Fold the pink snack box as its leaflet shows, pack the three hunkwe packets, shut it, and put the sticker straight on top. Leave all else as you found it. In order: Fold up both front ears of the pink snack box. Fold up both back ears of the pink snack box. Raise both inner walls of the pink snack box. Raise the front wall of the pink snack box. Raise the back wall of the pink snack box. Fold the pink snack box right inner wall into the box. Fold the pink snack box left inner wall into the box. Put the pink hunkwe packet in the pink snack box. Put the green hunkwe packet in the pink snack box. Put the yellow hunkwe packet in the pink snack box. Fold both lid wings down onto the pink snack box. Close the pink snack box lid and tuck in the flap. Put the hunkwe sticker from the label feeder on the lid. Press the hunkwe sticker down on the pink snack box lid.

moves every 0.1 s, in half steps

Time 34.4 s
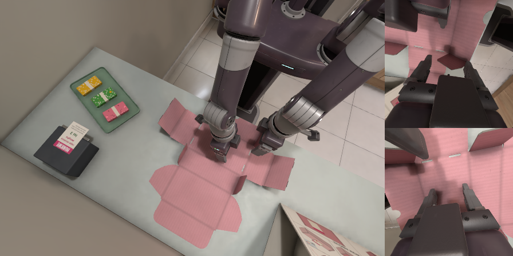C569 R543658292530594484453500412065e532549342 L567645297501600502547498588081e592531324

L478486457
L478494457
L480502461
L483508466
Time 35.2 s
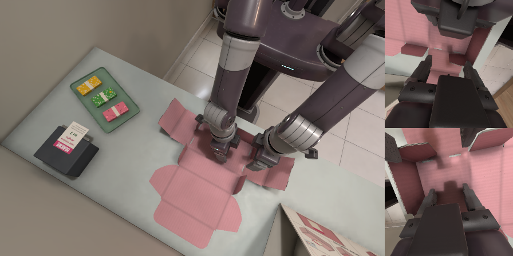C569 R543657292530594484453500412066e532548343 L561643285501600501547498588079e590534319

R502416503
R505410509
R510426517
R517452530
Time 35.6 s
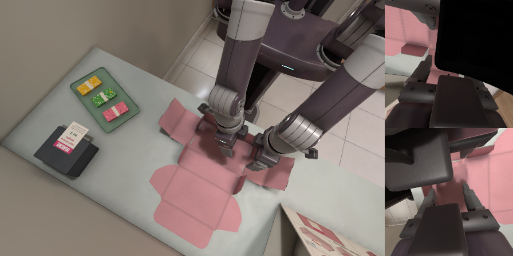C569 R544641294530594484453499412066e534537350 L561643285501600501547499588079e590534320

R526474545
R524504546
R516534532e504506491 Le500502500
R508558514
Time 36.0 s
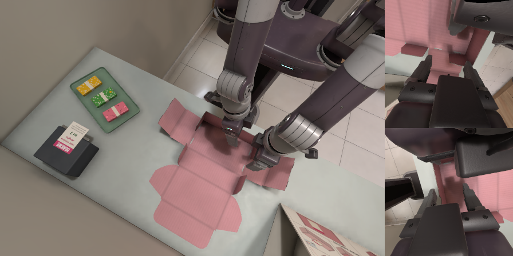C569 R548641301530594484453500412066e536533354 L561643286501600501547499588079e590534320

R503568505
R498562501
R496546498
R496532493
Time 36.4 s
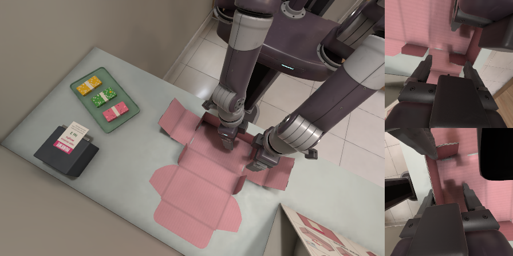C569 R548654301530594484453500412066e535541347 L560643285501600501547499588079e590534320

R495524491
R497522495
R498522497
R500518500
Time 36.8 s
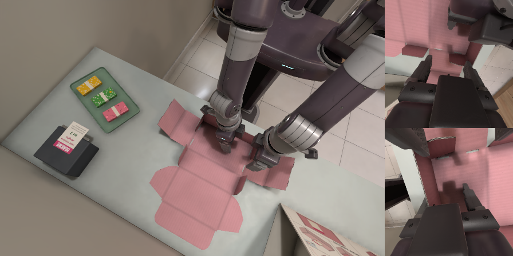C569 R547658300530594484453500412066e535545345 L560643285501600501547499588079e590534319

hold
hold
hold
L498494497
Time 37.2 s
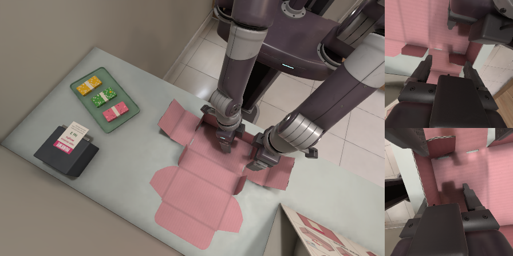C569 R547658300529594483453498412066e535545345 L561643286501600501547499588079e590534319

L494482490
L485482469
L474492450
L466502432
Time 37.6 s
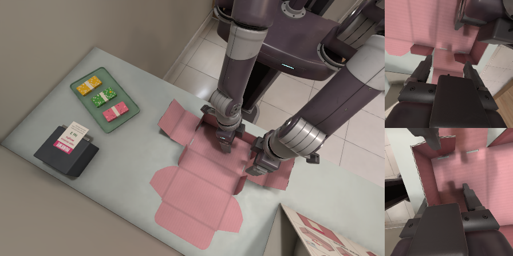C569 R547658300529594483453498412066e535545345 L558641280500600500547500588080e590536318

L460506422
L463516427
L470530443
L481550467
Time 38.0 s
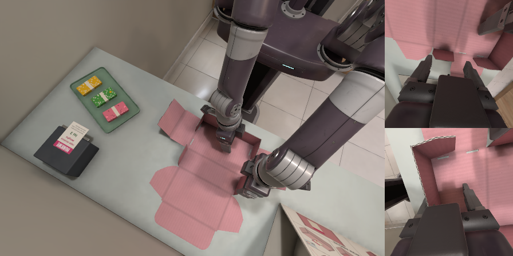C569 R547658300529594483453498412066e535545345 L550644266501600501547499588080e585547309

L493564488
L499562498
L500550500
L500528500
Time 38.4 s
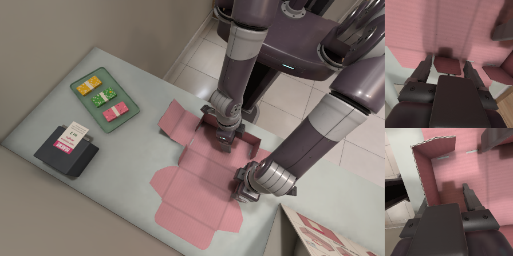C569 R547658300529594483453498412066e535545345 L550656264500600501547499588080e583555306

L500510500
hold
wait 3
L499500498
hold
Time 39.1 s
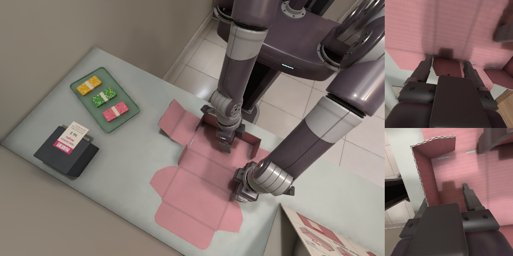C569 R547658300529594483453498412066e535545345 L550657264500600500547500588080e583556306

L499500498
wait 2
R499514498 L499502503
R498514497 L499504507
R498514497 L501502511
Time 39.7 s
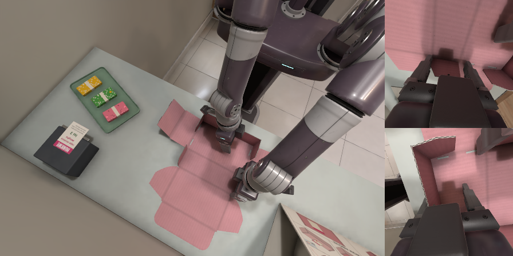C569 R547658300529594483453498412065e535545345 L549658265500600500547500588080e582556306

L504500511
hold
hold
L506498510
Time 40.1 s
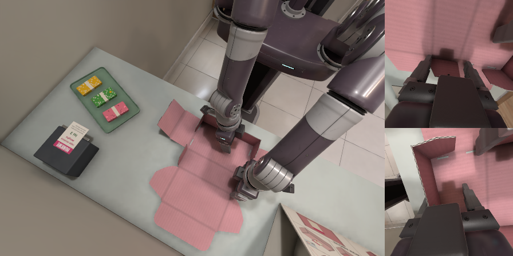C569 R547658300529594483453498412065e535545345 L549657265499600499547501588081e583555306

L507492512
L508486514
L509482516
L512478521
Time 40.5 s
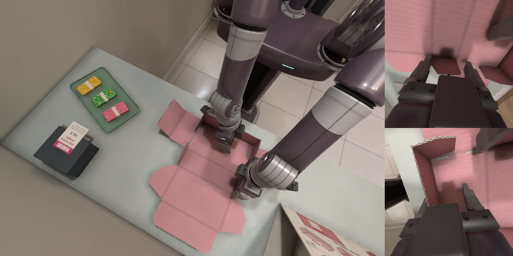C569 R547658300529594483453498412065e535545345 L550653266499600498547502588082e584551308

L515474526
L517474530507500496500
R502514499 L518476536509500495500
L520480539512500493500
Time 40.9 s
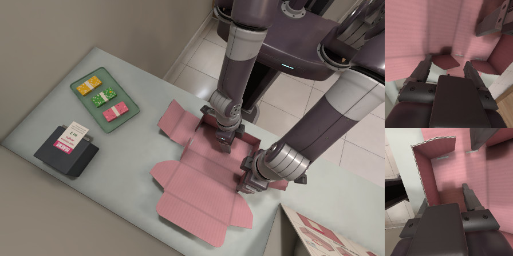C569 R547658300529594483453498412065e535545345 L552647270499600499547501588081e586545311

L521482541516502491500
L524486542
L525494543509500495500
L525502543
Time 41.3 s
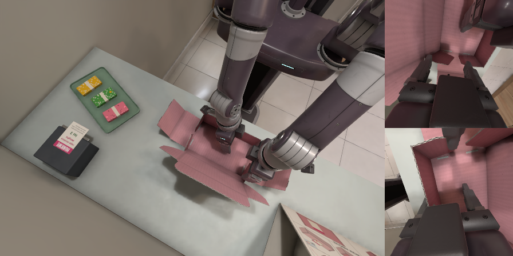C569 R547658300529594483453498412065e535545345 L557642279502600504547496588080e588539315

L524508542
L520512535
L516516528
L510514517498500501500
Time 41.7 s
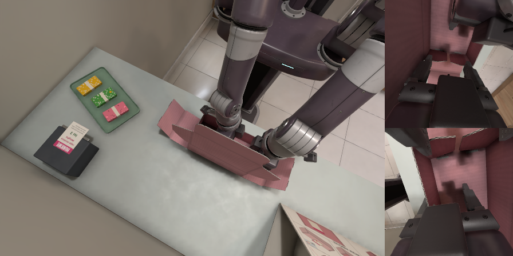C569 R547658300529594483453498412065e535546345 L560643284502600503547496588080e589536318

L505514509493500504500
L501512506497500502500
L501514506500500500488
R502514499 L500514504502500499500
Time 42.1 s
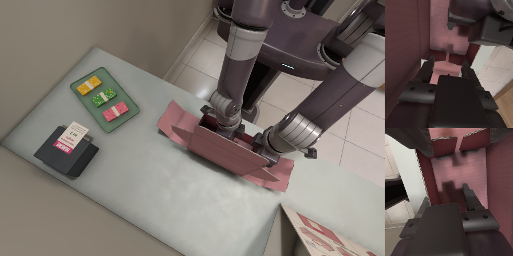C569 R547658300529594483453498412066e535545345 L560643285500600500547500588067e590534320

hold
hold
L498512501
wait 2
R503496501
R501476502
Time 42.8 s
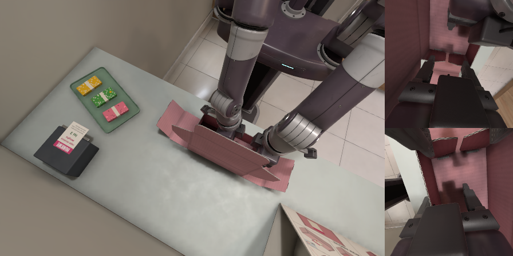C569 R547658300529594483453499412066e535545345 L560643285501600500547500588067e590534320

R498448501
R494428506
R491418508
R486418508502500499494
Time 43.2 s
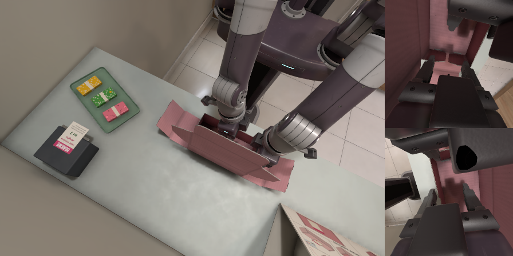C569 R546643301530594483453499412066e535536351 L560643285501600500547500588067e590534320

R476440511503510501500
R465466515505522502500
R454484519508530502500
R447490523510534501500
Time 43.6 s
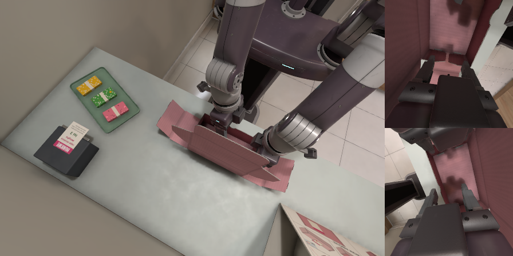C569 R538636304526595483439502421060e533529357 L560643285501600500547500588067e590534320

R443494525510538501500
R441492526509538504500
R441492526509538504500
R443492525509538504500
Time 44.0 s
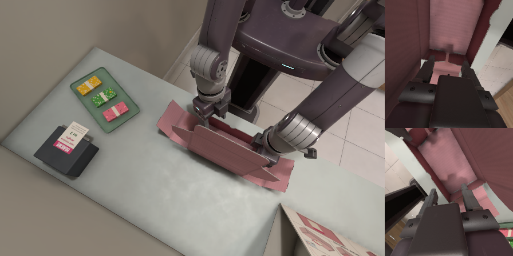C569 R526634310520596482420506440060e529526361 L560643285501600500547500588067e590534320

R441494526509538504500
R439494526509538504500
R439496526511538503500
R441498522511538503500
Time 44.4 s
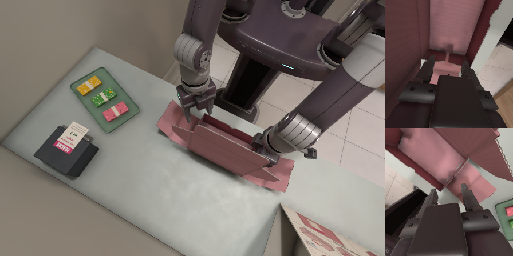C569 R514633315514598485407508465060e525525365 L560643285501600500547500588067e590534320

R443500521509538504500
R442502519509538504500
R440502520509538504500
R440502520509538504500
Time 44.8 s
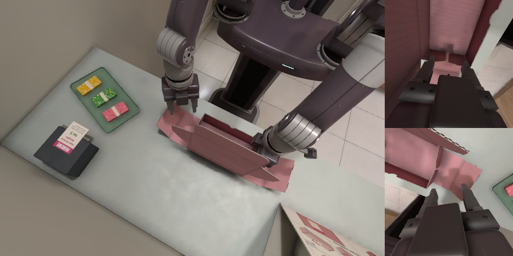C569 R503634319509599487401507489060e520525366 L560643285501600500547500588067e590534320

R441504522509538504500
R440504520509538504500
R440502520509538504500
R440502520511538503500
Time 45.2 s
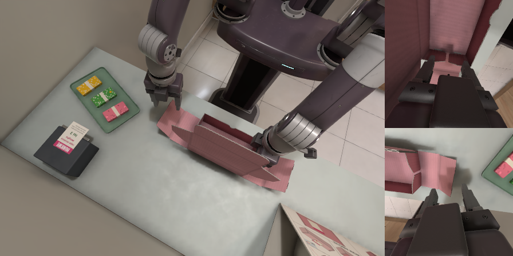C569 R489634323503600493402505520060e515527366 L560643285501600500547500588067e590534320

R440502520511538503500
R444506518509536504500
R454510517507530505500
R466518513506522503500
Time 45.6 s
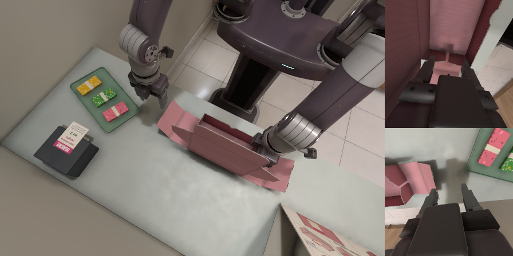C569 R478636327500600499410501543060e510529366 L560643285501600500547500588067e590534320

R481542506504512502500
R494562501
R500568500
R502558499
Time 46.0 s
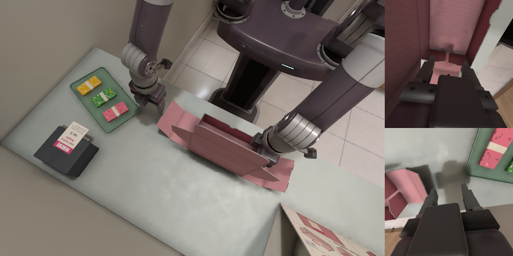C569 R477648327500600500411500546060e505536362 L560643285501600500547500588067e590534320

R503536501
hold
hold
hold
hold
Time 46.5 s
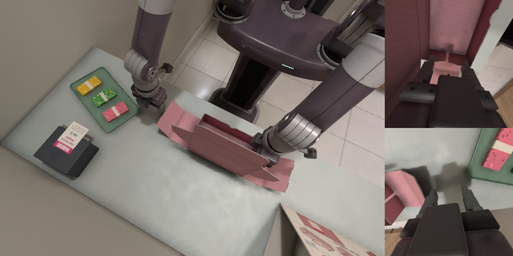C569 R477651328500600500411500546060e504539360 L560643285501600500547500588067e590534320

hold
R499500498
hold
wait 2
R516498491500502500500
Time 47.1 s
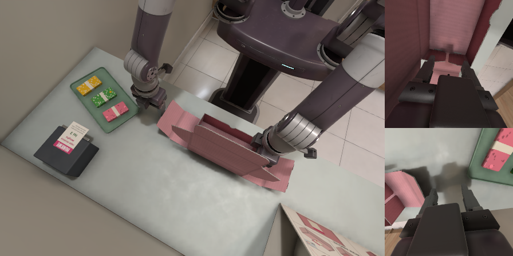C569 R477651327500600500411500546060e504539360 L560643285501600500547500588067e590534320

R533494481
R545484474 L498512501
R550474474
R553468472
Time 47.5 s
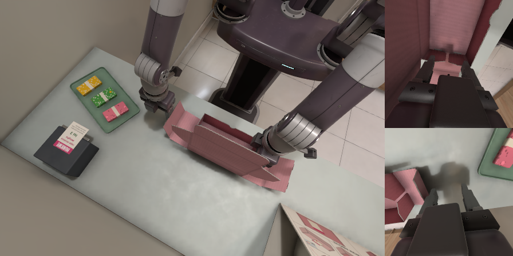C569 R483649323499600500412499547060e510537358 L560643285501600500547500588067e590534320

R553466472
R555462471
R557462470
R559470466499500498500
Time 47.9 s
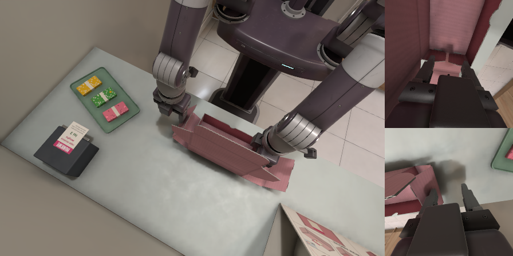C569 R496640317499600500412499547060e518532358 L560643285501600500547500588067e590534320

R563480464497500499500
R561490461490500503500
R555498459483500507500
R547508462478500510500
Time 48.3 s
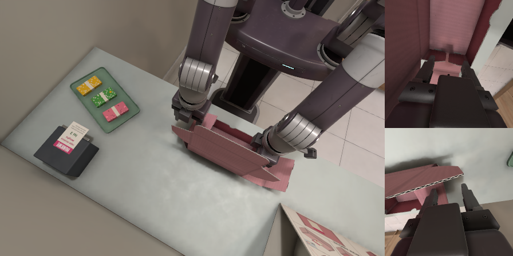C569 R509638309496600495412499547060e526530357 L560643285501600500547500588067e590534320

R537514463475500512500
R523524468473500513500
R511532475473500513500
R502536483475500512500
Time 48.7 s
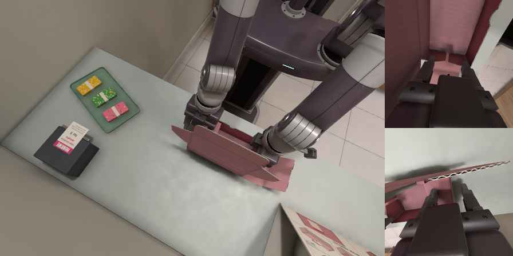C569 R514642303488597479412499547060e531531356 L560643285500600500547500588067e590534320

R499536489476498511500
R493536492476498511500
R486536496476500511500e513572559 Le496506493
R484534500480502509500
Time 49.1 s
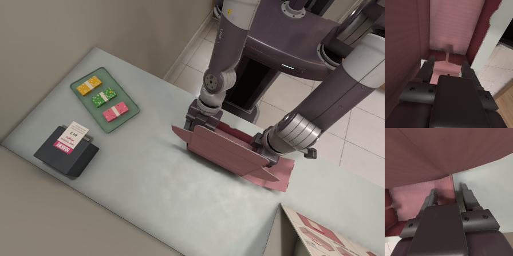C569 R513649301480591463411500546060e534543363 L560643285500600500547500588067e590534320

R485530502486502508500
R488518500491500505500
R494508501
hold
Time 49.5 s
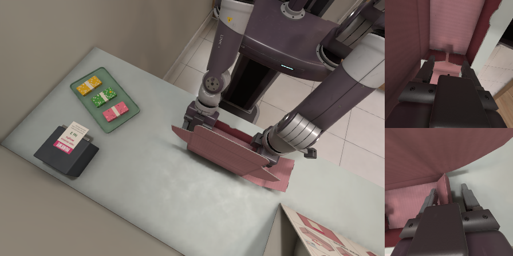C569 R511655301476586454411500547060e535552369 L560643285501600500547500588067e590534320

R497500499500500500460
R499500498500500500460
R499500498501500502460
R498498501501502502484
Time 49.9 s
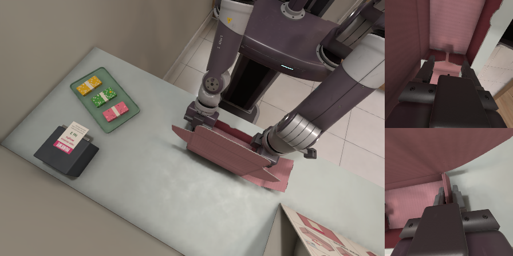C569 R511655301476586455411500546020e535552369 L560643285500600500547500588067e590534320

hold
hold
hold
R500502500
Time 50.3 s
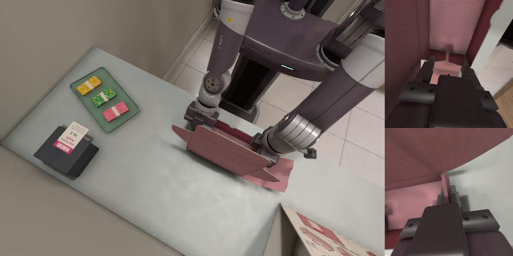C569 R510655301476586455412500547011e535552369 L560643285500600500547500588067e590534320

R500510500
R500514500
R500516500
R503518501500500500500
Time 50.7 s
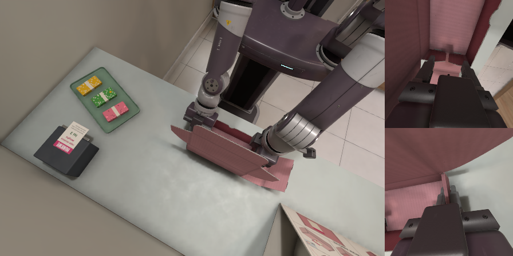C569 R510656301476586455412500547011e535554369 L559643285500600500547500588067e590534319

R503522501
R503524501
R502526499e501520497
R502524499e500522500
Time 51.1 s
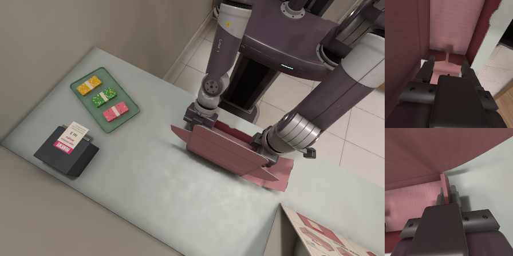C569 R510657301476586456412500548012e534554368 L559643285500600500547500588067e590534319

R502522499e501524506
hold
hold
R500514500 L503494498
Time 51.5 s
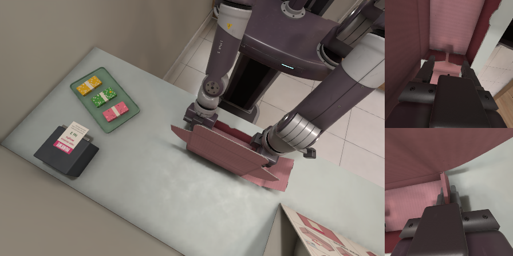C569 R510658301476587456412500547011e534553367 L559643285500600500547500588067e590534319

R500508500 L505478497500498500493
R500506500 L510472494498488501500
L517474493498478501500
L525480491500470500500
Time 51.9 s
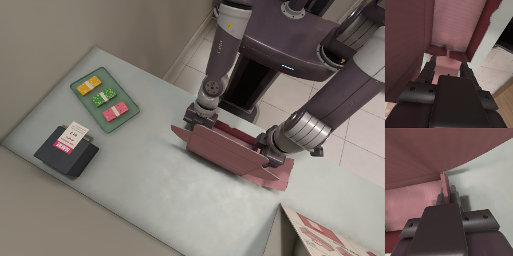C569 R510658301477587456412500547011e534553367 L562639284500600500540500592060e592531320

L532482487500464500500
L537482484500462500500
L542482481500462500500
L540486482500462500500
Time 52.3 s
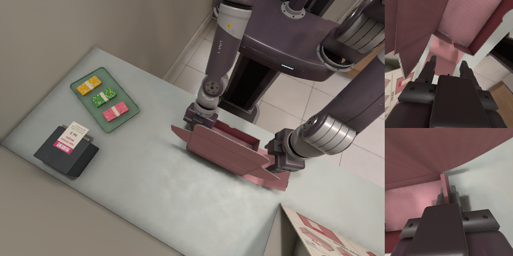C569 R510658301477587456412500547011e534553367 L569635280499600500514500599060e597529320

L536492482499464498500
L531496485499464498500
L525498488500462500500
L524498489500460500500
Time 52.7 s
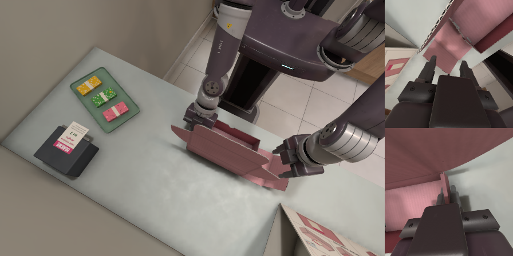C569 R510658301477587456412500547011e534553367 L575634277500600500487500599060e601528319

L525500488500460500500
L528500484500462500500
L531502482500462500500
L534502483500462500500
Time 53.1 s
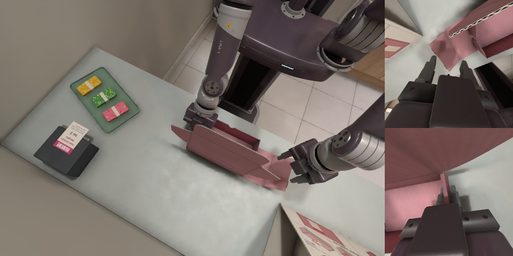C569 R510658301477587456412500547011e534553367 L581635273500600500460500592060e604528317

L534502483499462498500
L534500483499462498500
L533500481500462500500
L533502481500462500500
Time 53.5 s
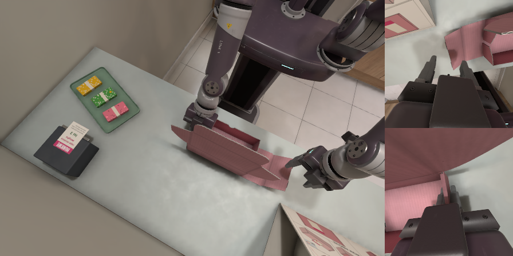C569 R510657301477587456412500547011e534553367 L588635269500600500436500577060e607529314

L534502483500462500500
L532502484500460500500
L529502486499462498500
L524506486499470498500
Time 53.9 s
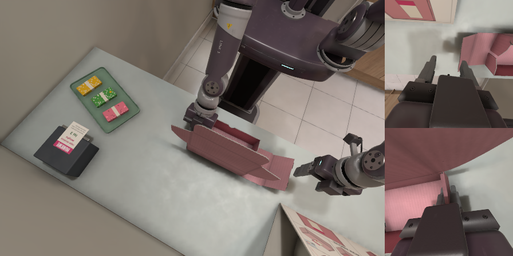C569 R510657301477587456412500547011e534553367 L595636266500600500417500556060e610530312

L519516489500478500500
L513540495500488500500
L504560500
L501564502
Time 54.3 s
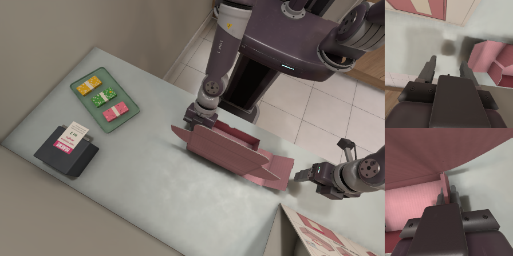C569 R510657301477587456412500547011e534553367 L597644264500600501412500547060e611534308

L499556503
L499532503
L499510503
hold
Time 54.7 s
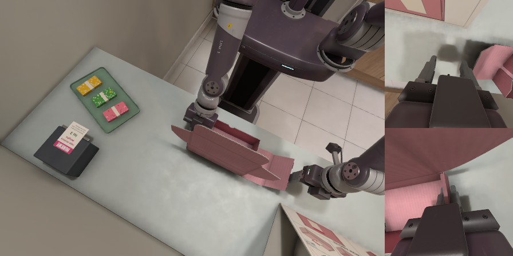C569 R510657301477587456412500547011e534553367 L597651264500600501412500547060e610539304

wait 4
L499498503
hold
hold
hold
L487502514500498500500
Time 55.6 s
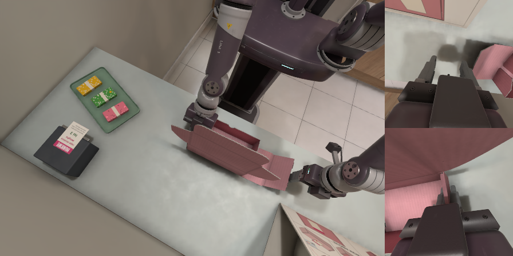C569 R510657301477587456412500547011e534553367 L597651264500600500412500547060e610539304

L473502525500496500500
L459488530
L451474528
L445466529
